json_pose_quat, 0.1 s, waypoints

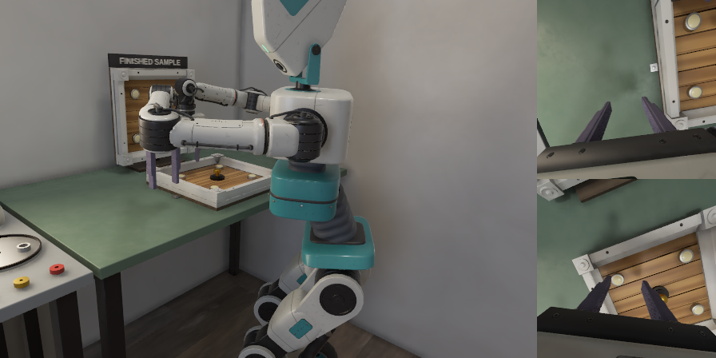R 496 -226 99, 0 0 -100, -84 -54 0, 70. L 466 42 94, 0 -1 -100, -53 -85 0, 70. Base. Camera 0 1104 476, 13 -94 -30, -99 -15 6
{"right": {"position": [0.496, -0.226, 0.099], "rotation": [0.001, 0.877, -0.481, 0.002], "gripper": 0.070}, "left": {"position": [0.466, 0.042, 0.094], "rotation": [0.003, 0.961, -0.275, 0.001], "gripper": 0.070}, "base": [0.000, 0.000, 0.000]}

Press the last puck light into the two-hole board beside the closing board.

{"right": {"position": [0.464, -0.292, 0.113], "rotation": [0.002, 0.891, -0.454, 0.001]}, "left": {"position": [0.466, 0.041, 0.094], "rotation": [0.002, 0.962, -0.272, 0.001]}}
